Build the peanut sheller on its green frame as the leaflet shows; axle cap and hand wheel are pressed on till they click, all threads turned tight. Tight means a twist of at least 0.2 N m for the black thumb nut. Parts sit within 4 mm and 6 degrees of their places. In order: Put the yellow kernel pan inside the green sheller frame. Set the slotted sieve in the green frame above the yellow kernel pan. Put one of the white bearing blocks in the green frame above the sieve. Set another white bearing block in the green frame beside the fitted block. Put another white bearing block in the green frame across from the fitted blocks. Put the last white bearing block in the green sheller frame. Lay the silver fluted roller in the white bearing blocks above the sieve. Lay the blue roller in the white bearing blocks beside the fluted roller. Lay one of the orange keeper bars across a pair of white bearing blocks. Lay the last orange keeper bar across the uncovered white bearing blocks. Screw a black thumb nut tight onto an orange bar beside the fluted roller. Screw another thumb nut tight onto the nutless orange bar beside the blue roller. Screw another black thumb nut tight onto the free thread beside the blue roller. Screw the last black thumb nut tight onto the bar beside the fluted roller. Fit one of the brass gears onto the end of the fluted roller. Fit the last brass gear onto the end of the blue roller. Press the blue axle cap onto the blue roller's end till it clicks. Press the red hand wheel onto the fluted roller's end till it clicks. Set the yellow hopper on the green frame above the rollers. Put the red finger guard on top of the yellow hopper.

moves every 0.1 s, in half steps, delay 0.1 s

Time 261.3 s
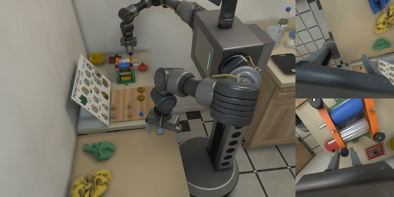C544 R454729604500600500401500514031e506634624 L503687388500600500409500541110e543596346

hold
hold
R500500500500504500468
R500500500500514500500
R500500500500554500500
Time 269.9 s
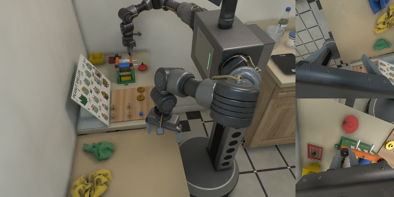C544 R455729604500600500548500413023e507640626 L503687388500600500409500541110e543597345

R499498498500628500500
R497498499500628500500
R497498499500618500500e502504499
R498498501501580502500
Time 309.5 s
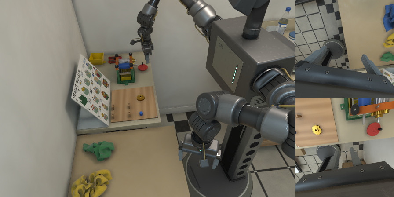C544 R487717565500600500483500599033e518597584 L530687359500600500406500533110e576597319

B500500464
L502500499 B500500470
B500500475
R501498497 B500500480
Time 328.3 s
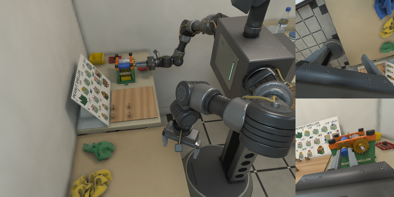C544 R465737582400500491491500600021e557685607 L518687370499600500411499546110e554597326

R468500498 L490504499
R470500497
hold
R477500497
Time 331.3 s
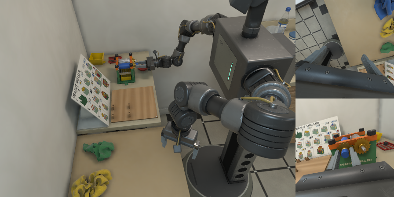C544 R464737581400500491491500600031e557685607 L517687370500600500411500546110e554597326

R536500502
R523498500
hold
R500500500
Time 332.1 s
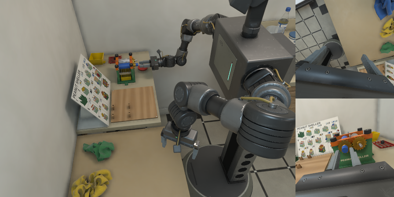C544 R471737582400500491491500600031e560684608 L517687370500600500411500546110e554597326

R540492516458498469540
R560498523447500457540
R578504533440504450529
R582508537438508446500
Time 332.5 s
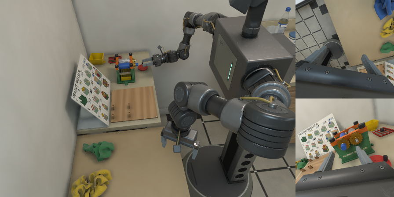C544 R476736584401513489492521597068e565671615 L517687370500600500411500546110e554597326

R568510536438514446500
R546510531440520445500
R525510522444526445500
R515510517448530445500
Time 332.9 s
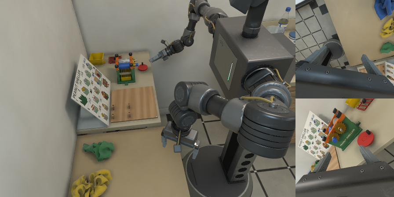C544 R491737591411542484514560579090e573651621 L517687370500600500411500546110e554597326

R510510513453536444500
R510510513456542442500
R507508512459548443500
R506508515465552444500
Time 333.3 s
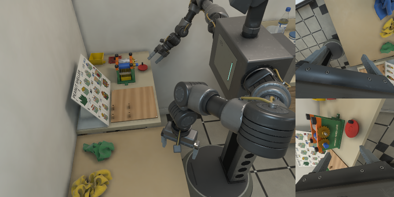C544 R494739594430570483559569542090e577640622 L517687370500600500411500546110e554597326

R500510516470554446500
R492510518475558445500
R472512524480560447500
R452512529485564448500
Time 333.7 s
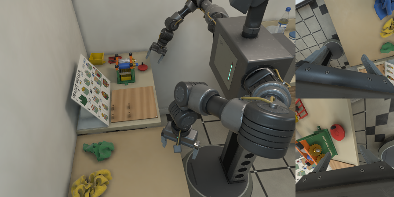C544 R494741598454588487589546500090e573642621 L517687370500600500411500546110e554597326

R431516529491566450500
R425518523497564453500
R437520512501556458500e357554431
R456518505506548466500e378522435
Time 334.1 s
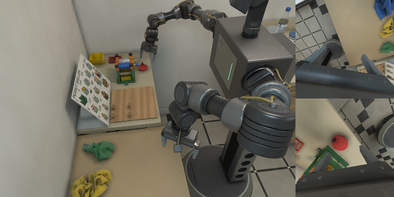C544 R484743603479597493591517462090e552658614 L517687370499600500411500546110e554597326

R474518504507534477500e417506450
R486518504506522487500e442504465
R496514505503510493500
hold
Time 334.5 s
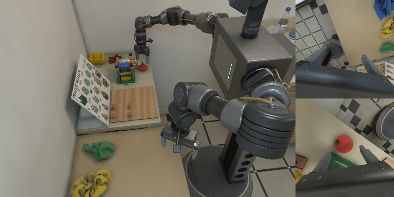C544 R475747605499600499576500435090e533661604 L517687370500600500411500546110e554597326

hold
hold
hold
R499522498500502500500
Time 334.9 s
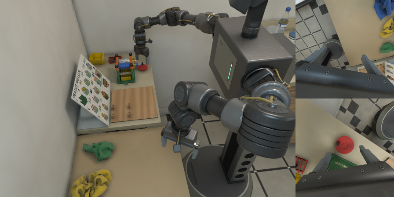C544 R475748605500600500575500434090e532661603 L517687370500600500411500546110e554597326

R500544500500504500500
R500558500
R498556501
R500552500
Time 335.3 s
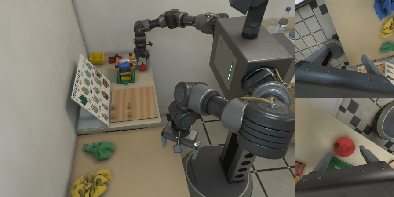C544 R475755605500600500574500433090e531665601 L517687370500600500411500546110e554597326

R502544499
R500524500
hold
hold
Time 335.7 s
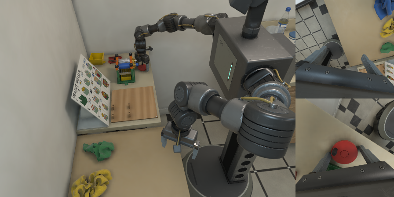C544 R475764605500600499574500433090e529669599 L517687370500600500411500546110e554597326

R500500500
hold
R500500500500500500460
R500498500500500500460
R500498500500500500460
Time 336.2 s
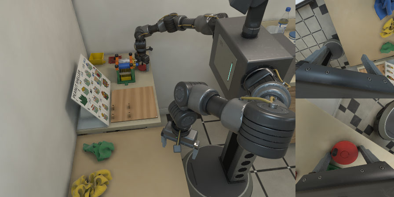C544 R475764605500600500574500433088e529669599 L517687370500600500411500546110e554597326

R500500500500500500460
R500500500500500500490
R502500499500500500490
R500500500500500500490
R500500500
hold
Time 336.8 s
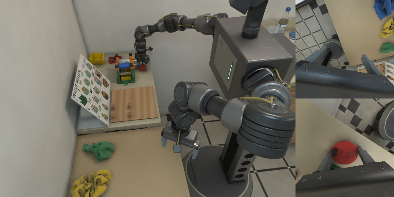C544 R475764605500600500574500433075e529669599 L517687370500600500411500546110e554597326

hold
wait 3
R500472500
R500442500
R500404500
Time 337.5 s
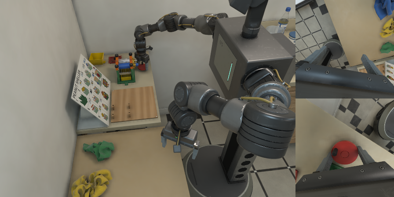C544 R475760605500600500574500433075e530668599 L517687370500600500411500546110e554597326

R502382496e515428529
R507368491e515414529
R509376483500500504500e523422531
R501418483498500524500e564452546
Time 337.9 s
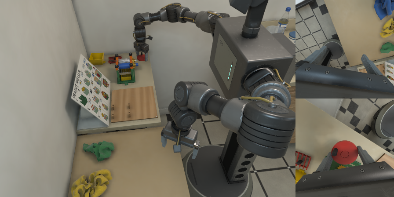C544 R475737604499600500574501433075e533655605 L517687370500600500411500546110e554597326

R494464490496498549500e606476561
R490490494495498561500
R490492494493498567500
R489490493492498570500
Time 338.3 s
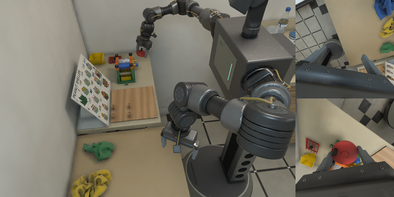C544 R474729602468595498571523433075e550649615 L517687370500600500411500546110e554597326

R487486489494498569500
R488486488495498566500
R491486489495498566500
R493488492495500566500
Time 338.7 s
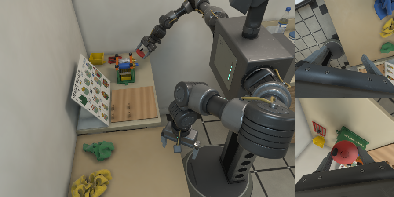C544 R472727600430571495555549433075e570645621 L517687370500600500411500546110e554597326

R495488496495500566500
R498488497495500566500
R501488497496500568500
R503492493497500565500
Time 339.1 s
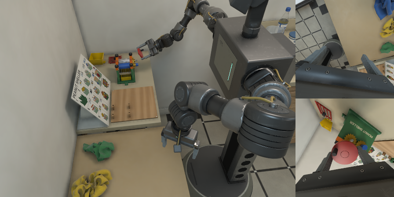C544 R471725598406534492530566431075e571649621 L517687370500600500411500546110e554597326

R505502488498500559500
R505530485498500540500
R505562488501500521500
R493568492e490580467
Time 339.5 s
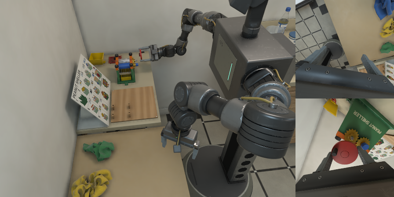C544 R471727596400501491507570429075e562669615 L517687370500600500411500546110e554597326

R484552496
R486528499
R493510500
hold
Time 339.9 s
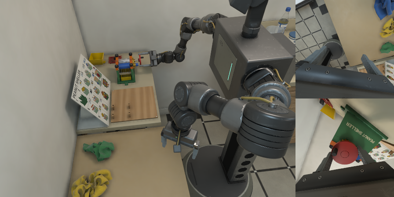C544 R469736595400500491506571430075e560681610 L517687370500600500411500546110e554597326

hold
R493498500498498501500
R484498500499498503500
R477498500
R477500497
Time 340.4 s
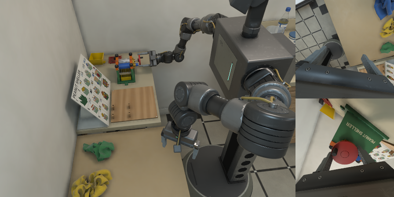C544 R467737596400499491506571429075e559682609 L517687370500600500411500546110e554597326

R477498497
R479498496
R478498499
R476498498
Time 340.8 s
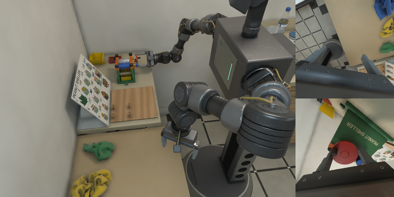C544 R463737595400499491506571430075e557683608 L517687370500600500411500546110e554597326

R467498499
R461498497
R462498499
R466498497
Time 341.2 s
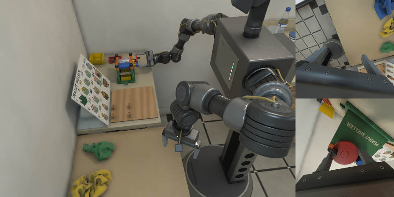C544 R462737595400500490507571430075e557683607 L518687370499600500411499546110e554597326

L493502500
hold
hold
R490498499 L490504499
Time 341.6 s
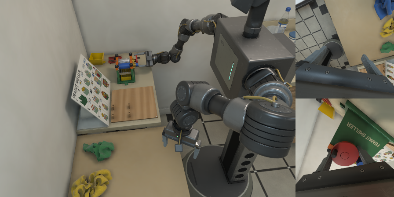C544 R461737595400499491506571430075e556683607 L518687370499600500411499546110e554597326

R503498501 L490504499
R509498499
R512498500
R512498500 L503498501
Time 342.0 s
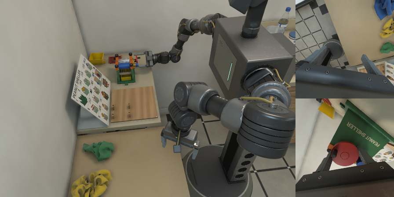C544 R461737595400499491506571430075e557683608 L517687370500600500411500546110e555597325

R509498504500500500500 L501498502
L499500503
hold
R507498503
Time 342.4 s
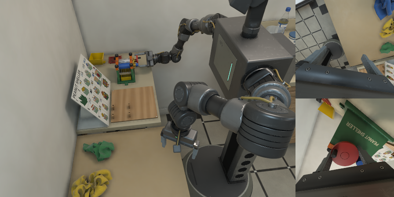C544 R462737595400499490506571429075e557683608 L516687370500600500411500546110e554597326

R504498502
R499498503 L504498500
R497498502
hold
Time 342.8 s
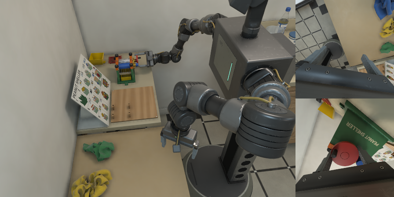C544 R462737595400499490506571429075e557683608 L516687370500600500411500546110e554597326

R497498499 L501500497
L501500497
hold
hold
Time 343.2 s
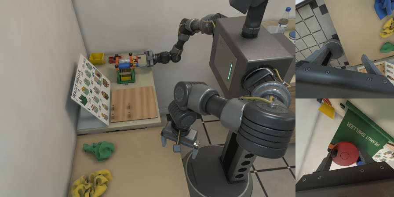C544 R462737595400499491506571430075e557683608 L517687370500600500411500546110e554597326

R499498498500500500511
hold
hold
hold
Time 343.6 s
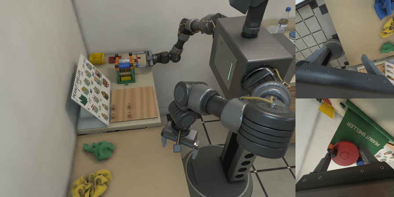C544 R462736595400499491506571430086e557683608 L517687370500600500411500546110e554597326

hold
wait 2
R525500504
R553500503
R583496499499498498500
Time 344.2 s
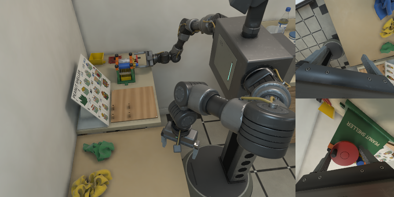C544 R463736595400499491506571430086e558683608 L517687370500600500411500546110e554597326

R592486487499494494500
R574468461497482479500
R543450428495472464500
R517436404495468452500
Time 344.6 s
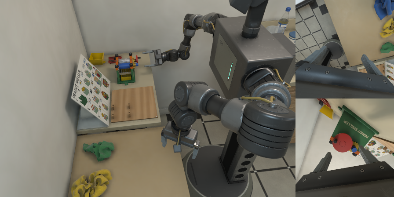C544 R478735594401503488511570429086e565674614 L517687370500600500411500546110e554597326

R510434392496470446500
R508432395498474445500
R509434402498478445500
R511440412501484446500
